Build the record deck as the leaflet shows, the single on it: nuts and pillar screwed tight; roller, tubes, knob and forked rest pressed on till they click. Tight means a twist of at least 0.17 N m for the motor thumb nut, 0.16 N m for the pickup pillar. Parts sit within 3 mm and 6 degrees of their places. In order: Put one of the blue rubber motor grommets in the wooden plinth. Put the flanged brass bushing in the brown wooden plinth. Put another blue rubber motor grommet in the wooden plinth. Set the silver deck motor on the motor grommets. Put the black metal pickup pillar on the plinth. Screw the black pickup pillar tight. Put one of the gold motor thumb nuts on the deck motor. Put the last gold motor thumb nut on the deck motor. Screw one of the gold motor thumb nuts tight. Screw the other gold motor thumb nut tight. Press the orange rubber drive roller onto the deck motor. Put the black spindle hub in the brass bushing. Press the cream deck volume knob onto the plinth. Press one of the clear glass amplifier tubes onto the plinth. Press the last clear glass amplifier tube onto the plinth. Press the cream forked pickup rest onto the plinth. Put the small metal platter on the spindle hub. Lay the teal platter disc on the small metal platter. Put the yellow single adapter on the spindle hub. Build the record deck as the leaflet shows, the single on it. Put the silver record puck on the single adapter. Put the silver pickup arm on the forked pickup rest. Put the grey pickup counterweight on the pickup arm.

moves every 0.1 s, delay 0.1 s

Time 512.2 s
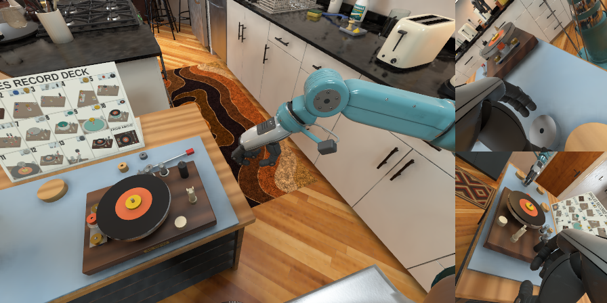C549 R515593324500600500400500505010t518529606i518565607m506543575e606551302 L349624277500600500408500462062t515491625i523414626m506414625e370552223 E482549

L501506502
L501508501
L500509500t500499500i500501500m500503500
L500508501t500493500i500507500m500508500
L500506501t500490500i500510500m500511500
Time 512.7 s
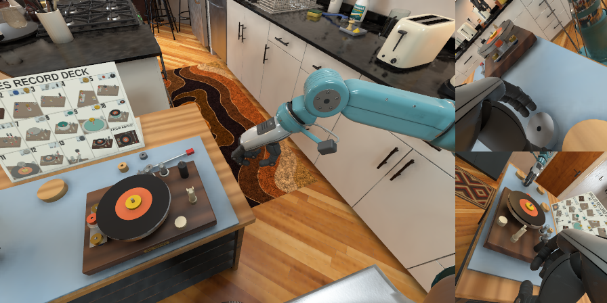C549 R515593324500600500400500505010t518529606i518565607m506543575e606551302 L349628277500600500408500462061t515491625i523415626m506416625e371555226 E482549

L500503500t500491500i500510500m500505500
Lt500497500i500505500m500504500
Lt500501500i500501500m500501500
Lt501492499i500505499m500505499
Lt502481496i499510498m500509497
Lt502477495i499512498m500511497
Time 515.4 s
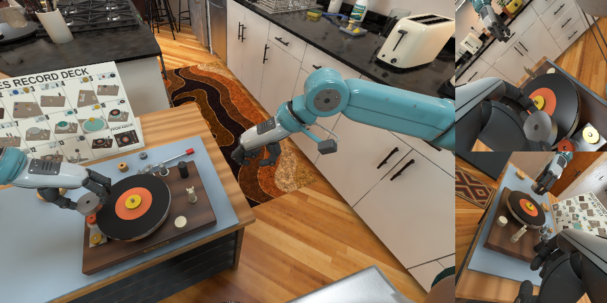C549 R515592324500600500400500505010t518529606i518565607m506543575e606551302 L428595304500600499408499462040t515481624i524426625m506426625e372546237 E482549

L534498511
L522504507
L510510503
L503514501
L500510500
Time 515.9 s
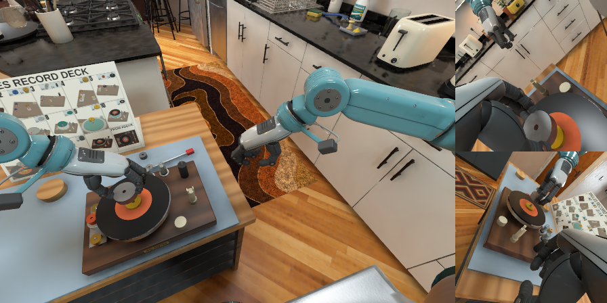C549 R515592324500600500400500505010t518529606i518565607m506543575e606551302 L441597308500600499408500462040t515481624i524426625m506426625e376549244 E482549

hold
hold
L500501500
L501504501
L501505501
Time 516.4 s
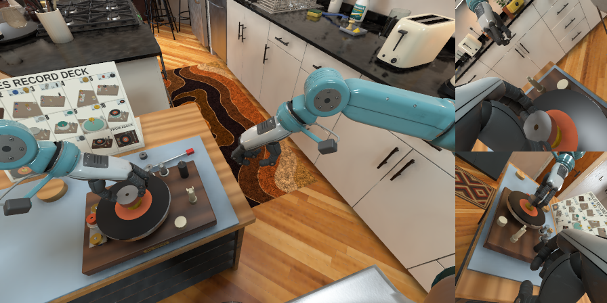C549 R515592324500600500400500505010t518529606i518565607m506543575e606551302 L441600308500600500408500462040t515481624i524426625m506426625e376550244 E482549

L500504501
L500504500
L500504500
hold
L500500500
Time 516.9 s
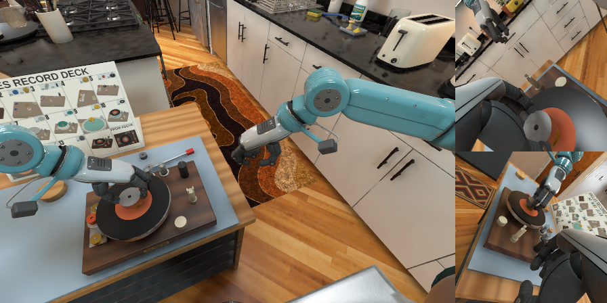C549 R515592324500600500400500505010t518529606i518565607m506543575e606551302 L441602309500600500408500462040t515481624i524426625m506426625e376551244 E482549

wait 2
L500503500
L500507500t502482496i499509498m500508498e500499500
Lt501494499i500503499m500503499
Lt500501500i500499500m500499500
Lt500501500i500499500m500499500
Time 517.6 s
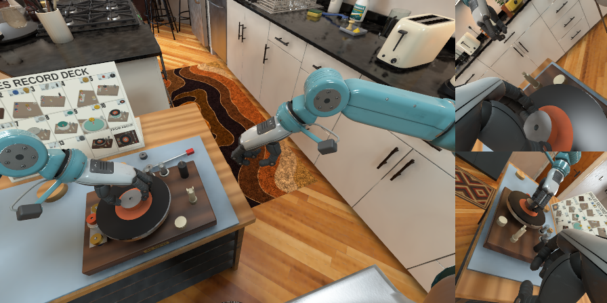C549 R515592324500600500400500505010t518529606i518565607m506543575e606551302 L441604309500600500408500462043t515483624i524425625m506425625e376551245 E482549

Lt500501500i500498500m500498500
Lt500502500i500498500m500498500
Lt500505500i500495500m500495500
Lm500496500
Lt500502500
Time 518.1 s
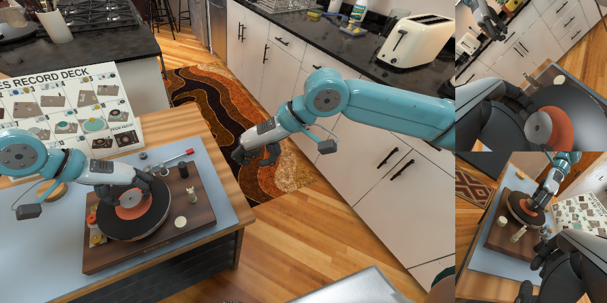C549 R515593324500600500400500505010t518529606i518565607m506543575e606551302 L441604309500600500408500462053t515488624i524420625m506420625e376551245 E482549

Lt500497500i500501500m500501500
L500493500t500494500i500505500m500505500
L500483500t500494500
L499481504500498500500t500495500i500505500m500505500
L498486509500496500500t500499500i500501500m500501500
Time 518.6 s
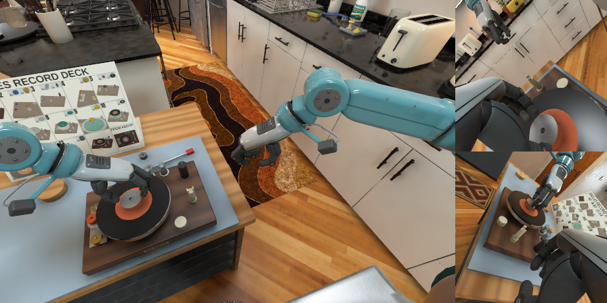C549 R515592324500600500400500505010t518529606i518565607m506543575e606551302 L441599309500600500408500461043t515482624i524424625m506424625e376549245 E482549

L496493518500491500500t501493499i499503500m500503500
L493499526500486500500t500498500i500502500
L492503530500483500500t501493499i500504500m500504500
L492504530500482500500t500502500i501500500m500500501
L493505528501481500500t500502500i500500501
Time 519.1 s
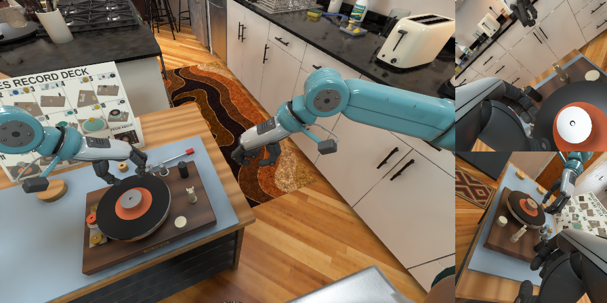C549 R515593324500600500400500505010t518529606i518565607m506543575e606551302 L437598322500600499421500439033t516476624i524428625m506428625e379548250 E482549

L493505526501481500500i500499500m500499500
L494505524501482500500e506497510
L495505523501482501500
L495505522501481501500
L495506520500481500500
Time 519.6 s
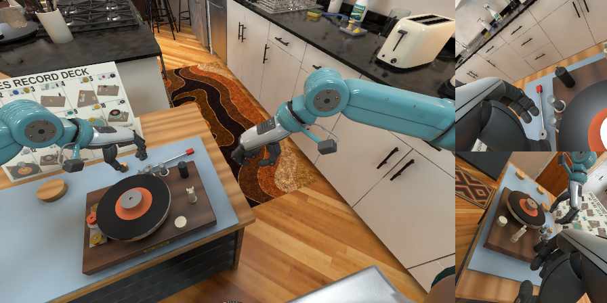C549 R515593324500600500400500505010t518529606i518565607m506543575e606551302 L434601336500600500447500415037t515479624i524427625m506427625e382548255 E482549

L495506519500482500500
L496507518501482500500
L497507516501482500500
L497507515501481501500
L498506514501481501500
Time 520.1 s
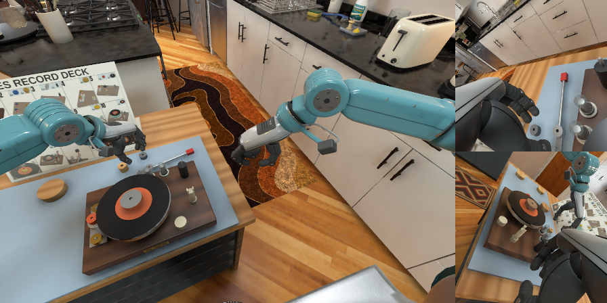C549 R515593324500600500400500505010t518529606i518565607m506543575e606551302 L432605345500600500478500402037t515479624i524427625m506427625e387550260 E482549

L498507512500482500500
L498507511500482500500
L498507510500481500500e512503510
L500507509501481500500e512502510
L500508508501482501500
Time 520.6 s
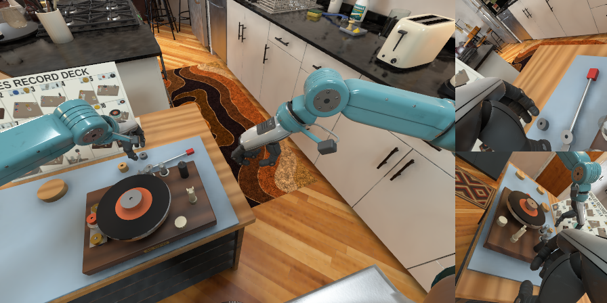C549 R515593324500600500400500505010t518529606i518565607m506543575e606551302 L431609351500600500513500401037t515479624i524427625m506427625e393553266 E482549

L500509506500482501500
L500508504500482500500
L501508503501482500500
L502510502500482500500
L502511500500481500500
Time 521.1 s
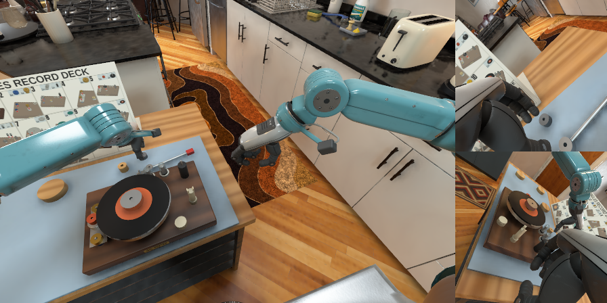C549 R515593324500600500400500505010t518529606i518565607m506543575e606551302 L431613353500600500546500411037t515479624i524427625m506427625e401557271 E482549

L503511499500481501500
L503513497500482501500
L503515495500483500500
L503516494500485500500e513507504
L503517494500489500500e511506503
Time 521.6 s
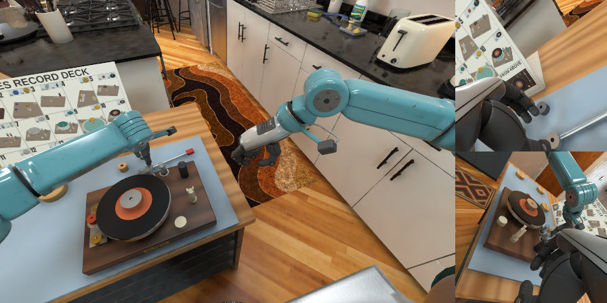C549 R515593324500600500400500505010t518529606i518565607m506543575e606551302 L433621351500600500572500431037t515479624i524427625m506427625e410561274 E482549

L502512496500494500500
L501505499
hold
hold
L500503500
